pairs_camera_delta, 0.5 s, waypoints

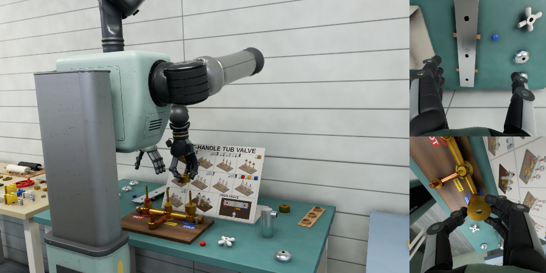R -77 150 1273, 7 98 21, 71 -20 68, 39, tips 0 -27 145, 23 22 146, 0 30 147, -23 18 145. L -271 153 1617, 4 98 18, -85 -6 52, 126, tips 0 76 145, 23 -73 146, 0 -74 147, -23 -75 147. Base. Camera 545, -4 -99 -17

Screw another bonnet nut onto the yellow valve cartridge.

R: position x=-44 y=+16 z=+13 rotation rx=-0.3 ry=-10.9 rz=-1.7 grip=-15 thumb thumb_x=+0 thumb_y=+12 thumb_z=-4 index index_x=+0 index_y=-4 index_z=-1 middle middle_x=+0 middle_y=-15 middle_z=-3 ring ring_x=+0 ring_y=+0 ring_z=+0 | L: position x=+0 y=+0 z=+0 thumb thumb_x=+0 thumb_y=-1 thumb_z=+1 index index_x=+0 index_y=+0 index_z=+0 middle middle_x=+0 middle_y=+0 middle_z=+1 ring ring_x=+0 ring_y=+0 ring_z=+0 | base forward=+0 left=+0 turn_left=+0.0
